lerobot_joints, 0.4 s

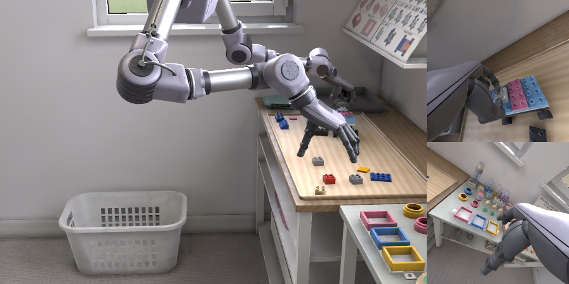R joints -24 51 126 27 -58 32, 397 -406 254, 0 0 -100, 100 0 0, 96, tips 15 -12 123, 26 105 124, 5 106 125, -16 106 122, -40 102 103. L joints 9 24 71 12 -47 22, 513 507 101, 0 -1 -100, -91 -41 0, 8, tips 15 -28 109, 22 -58 110, 5 -45 63, -12 -43 55, -28 -40 51. Torso joints 736. Base. Camera 307 -1675 732, -13 93 -34, 99 13 -1
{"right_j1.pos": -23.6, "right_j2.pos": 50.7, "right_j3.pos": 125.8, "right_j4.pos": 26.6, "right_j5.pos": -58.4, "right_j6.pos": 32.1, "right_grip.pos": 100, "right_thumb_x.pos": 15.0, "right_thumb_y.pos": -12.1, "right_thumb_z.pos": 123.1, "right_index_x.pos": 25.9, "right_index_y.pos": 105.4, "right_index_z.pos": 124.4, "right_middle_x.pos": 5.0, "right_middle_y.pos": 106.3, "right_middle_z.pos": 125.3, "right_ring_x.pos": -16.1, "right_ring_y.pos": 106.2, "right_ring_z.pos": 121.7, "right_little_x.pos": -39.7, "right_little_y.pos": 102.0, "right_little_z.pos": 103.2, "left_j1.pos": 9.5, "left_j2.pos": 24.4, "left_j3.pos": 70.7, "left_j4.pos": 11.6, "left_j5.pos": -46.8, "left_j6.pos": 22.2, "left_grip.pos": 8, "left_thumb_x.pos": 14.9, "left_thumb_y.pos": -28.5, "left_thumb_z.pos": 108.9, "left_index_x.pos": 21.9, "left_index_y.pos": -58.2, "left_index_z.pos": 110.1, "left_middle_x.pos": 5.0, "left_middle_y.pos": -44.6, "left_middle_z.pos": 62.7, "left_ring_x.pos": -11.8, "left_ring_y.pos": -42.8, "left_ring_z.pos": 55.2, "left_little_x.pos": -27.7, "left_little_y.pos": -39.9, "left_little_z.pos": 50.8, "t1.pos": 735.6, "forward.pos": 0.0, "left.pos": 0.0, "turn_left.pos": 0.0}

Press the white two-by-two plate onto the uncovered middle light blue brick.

{"right_j1.pos": -23.6, "right_j2.pos": 50.7, "right_j3.pos": 125.8, "right_j4.pos": 26.6, "right_j5.pos": -58.4, "right_j6.pos": 32.1, "right_grip.pos": 100, "right_thumb_x.pos": 15.0, "right_thumb_y.pos": -12.0, "right_thumb_z.pos": 123.1, "right_index_x.pos": 25.9, "right_index_y.pos": 105.4, "right_index_z.pos": 124.4, "right_middle_x.pos": 5.0, "right_middle_y.pos": 106.3, "right_middle_z.pos": 125.3, "right_ring_x.pos": -16.1, "right_ring_y.pos": 106.2, "right_ring_z.pos": 121.8, "right_little_x.pos": -39.7, "right_little_y.pos": 102.0, "right_little_z.pos": 103.2, "left_j1.pos": 10.0, "left_j2.pos": 23.9, "left_j3.pos": 68.5, "left_j4.pos": 11.7, "left_j5.pos": -45.0, "left_j6.pos": 21.4, "left_grip.pos": 0, "left_thumb_x.pos": 16.9, "left_thumb_y.pos": -35.2, "left_thumb_z.pos": 106.5, "left_index_x.pos": 21.9, "left_index_y.pos": -52.6, "left_index_z.pos": 107.4, "left_middle_x.pos": 5.0, "left_middle_y.pos": -44.7, "left_middle_z.pos": 62.7, "left_ring_x.pos": -11.7, "left_ring_y.pos": -42.8, "left_ring_z.pos": 55.2, "left_little_x.pos": -27.5, "left_little_y.pos": -40.0, "left_little_z.pos": 50.7, "t1.pos": 735.7, "forward.pos": 0.0, "left.pos": -0.3, "turn_left.pos": 0.0}
